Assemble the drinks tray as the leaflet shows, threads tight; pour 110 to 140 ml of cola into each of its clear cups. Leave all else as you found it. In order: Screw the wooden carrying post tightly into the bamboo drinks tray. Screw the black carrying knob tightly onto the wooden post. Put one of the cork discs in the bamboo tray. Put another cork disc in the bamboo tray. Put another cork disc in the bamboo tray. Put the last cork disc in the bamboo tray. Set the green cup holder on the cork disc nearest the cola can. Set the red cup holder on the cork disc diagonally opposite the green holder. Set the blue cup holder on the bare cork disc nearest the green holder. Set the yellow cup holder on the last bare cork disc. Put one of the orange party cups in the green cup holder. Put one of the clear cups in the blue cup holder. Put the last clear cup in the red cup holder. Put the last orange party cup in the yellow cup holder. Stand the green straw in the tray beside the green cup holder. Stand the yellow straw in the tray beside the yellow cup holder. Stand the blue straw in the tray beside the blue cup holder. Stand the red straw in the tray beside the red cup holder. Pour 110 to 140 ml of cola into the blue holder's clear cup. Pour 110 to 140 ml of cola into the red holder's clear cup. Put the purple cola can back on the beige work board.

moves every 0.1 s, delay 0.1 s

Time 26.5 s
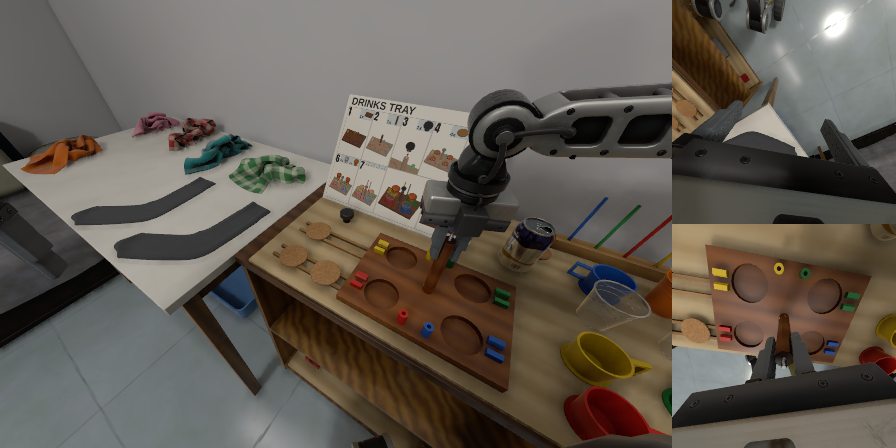C540 R547577315500600500596500473021e612512285 L411552284500600500402500478110e375511223 E487541

R500502500500553500500
R500502500500552500500e500497499
R500502500500549500500
R500502500500539500500
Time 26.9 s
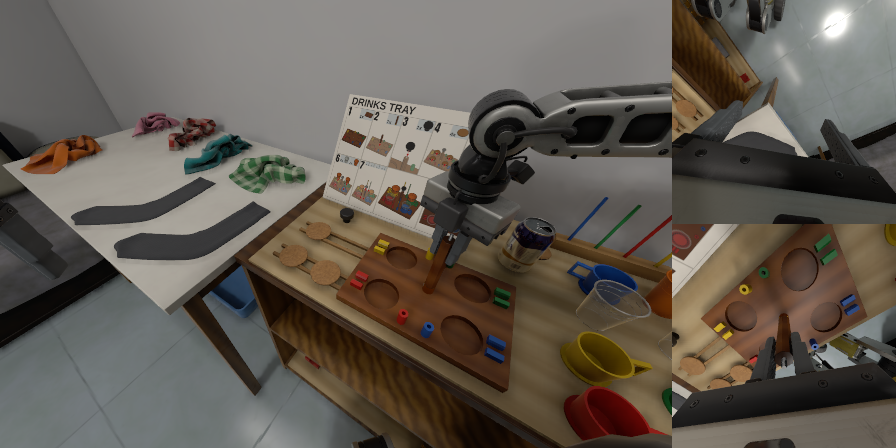C540 R547577315500600500550500413021e612512285 L411552284500600500402500478110e375511223 E487541

R500502500500527500500
R500502500500514500500
R500502501500505500500
hold
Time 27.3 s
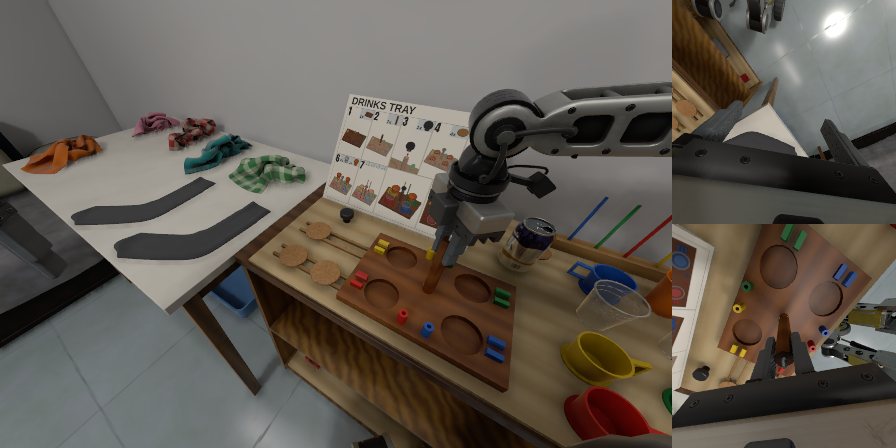C540 R547577315500600500518500402021e612512284 L411552284500600500402500478110e375511223 E487541

hold
R500500500
hold
hold
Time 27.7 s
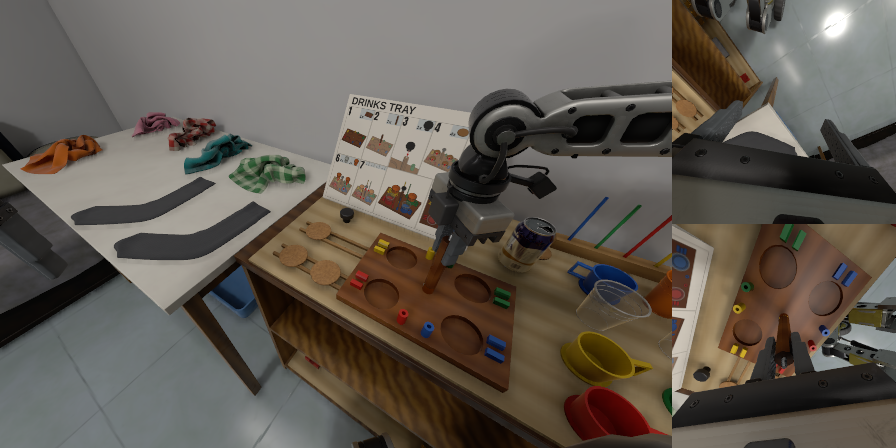C540 R547577315500600500518500402021e612512284 L411552284500600500402500478110e375511223 E487541

hold
R500500500500500500510
R500500500500500500509
hold
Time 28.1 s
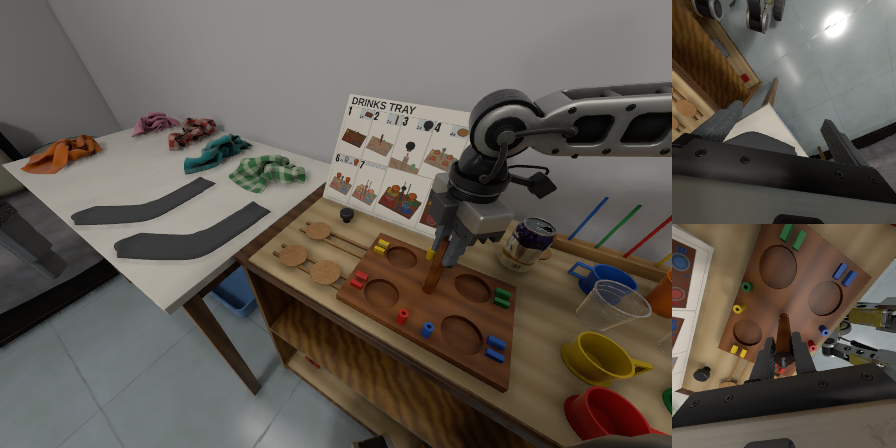C540 R547577315500600500518500402031e612512284 L411552284500600500402500478110e375511223 E487541

hold
R500500500500497500500
R500501500500488500500
R500501500500477500500
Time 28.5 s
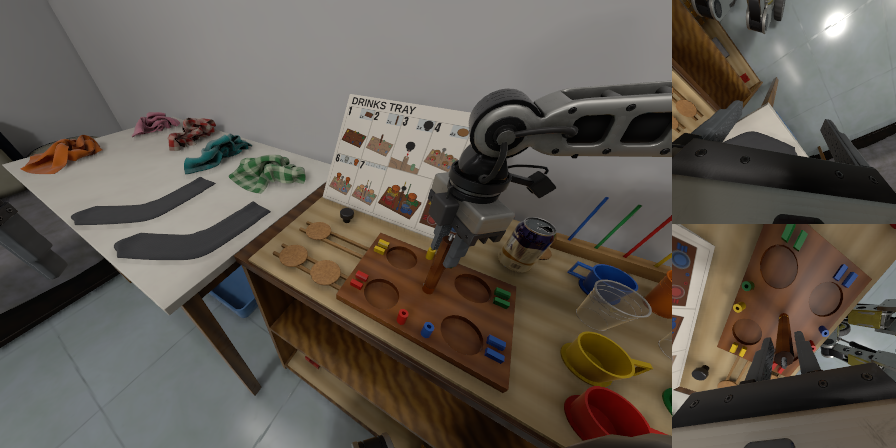C540 R547577315500600500522500402030e612512284 L411552284500600500402500478110e375511223 E487541

R500501500500463500500
R500500501500453500500
R500500500500450500500e500500500
R500500500500449500500
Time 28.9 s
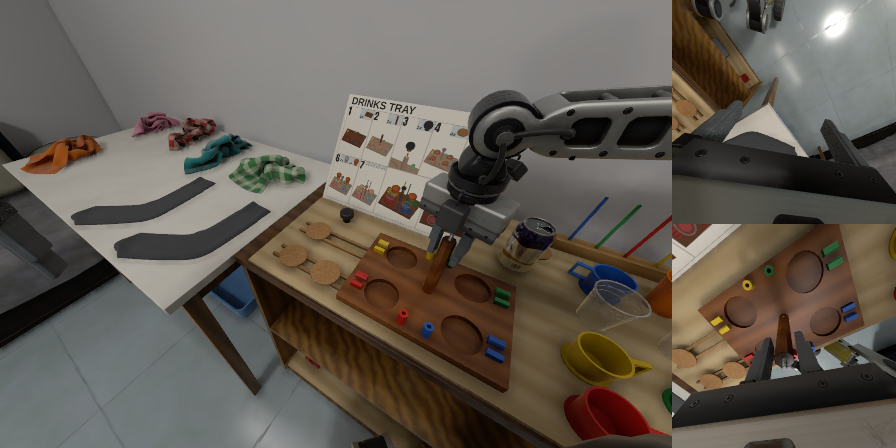C540 R547578315500600500573500431030e612513285 L411552284500600500402500478110e375511223 E487541

R499500500500448500500
R500500500500448500500
R500500500500448500500e502500499
R500500500500448500500
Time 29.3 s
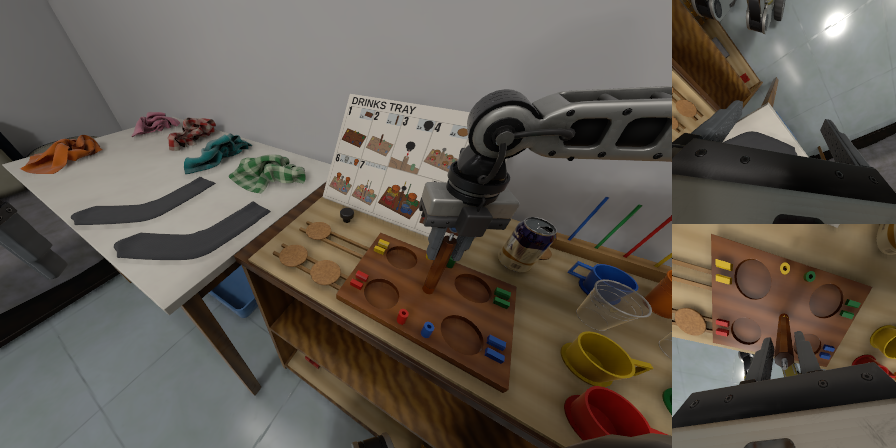C540 R547577315500600500600500503030e612514285 L411552284500600500402500478110e375511223 E487541

R500500500500448500500
R500500500500448500500
R500500500500448500500e501499499
R500500500500449500500
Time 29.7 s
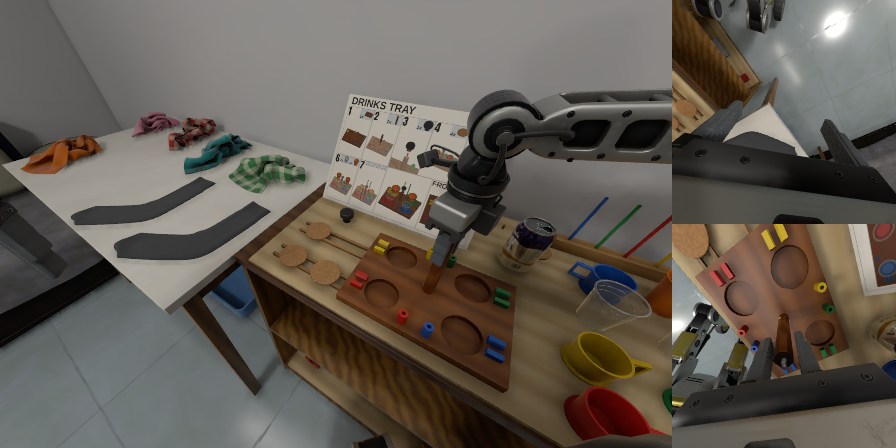C540 R547577315500600500569500573030e612515285 L411552284500600500402500478110e375511223 E487541

R500500500500449500500
R500500500500448500500
R500500500500448500500e500501500
R500500500500448500500
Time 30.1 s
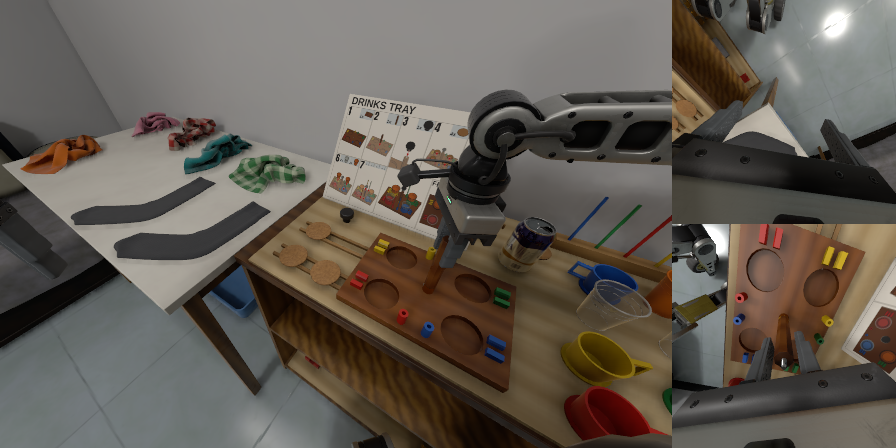C540 R547577315500600501497499600030e612516285 L411552284500600500402500478110e375511223 E487541

R500500500500448500500
R500500500500448500500
R500500500499448500500e501501500
R500500500499448500500
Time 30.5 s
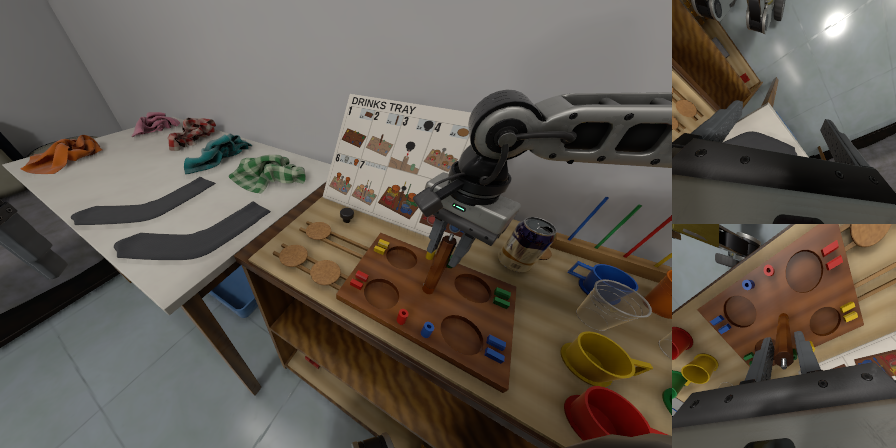C540 R547577315500600501427500568030e613517285 L411552284500600500402500478110e375511223 E487541

R500500500500449500500
R500500500500449500500e500500500
R500500500500449500500
R500500500500454500500
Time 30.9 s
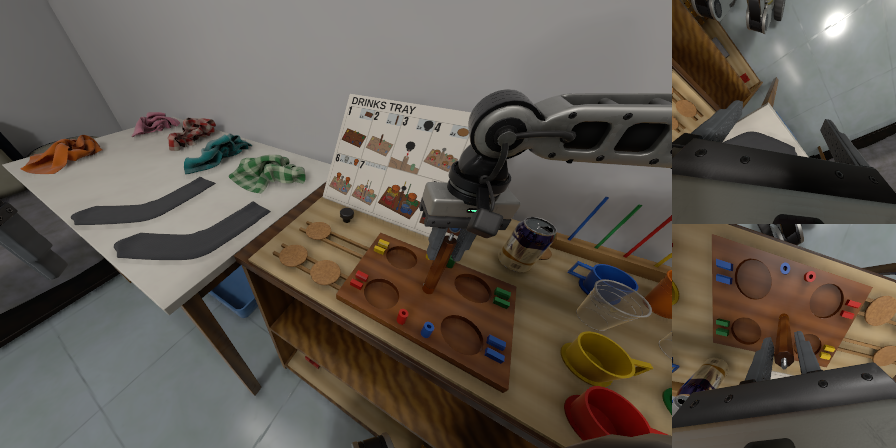C540 R547577315500600500400500497030e613517285 L411552284500600500402500478110e375511223 E487541

R500501500500465500500
R500500500500478500470
R500500500500490500500
hold
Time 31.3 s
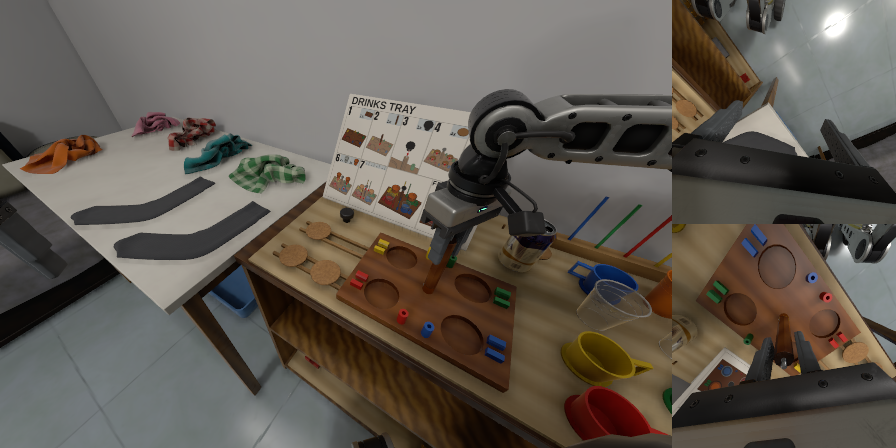C540 R547577315500600500412500453022e613518285 L411552284500600500402500478110e375511223 E487541

hold
R500500500500503500500e499496500
R500500500500512500500
R500500500500524500500
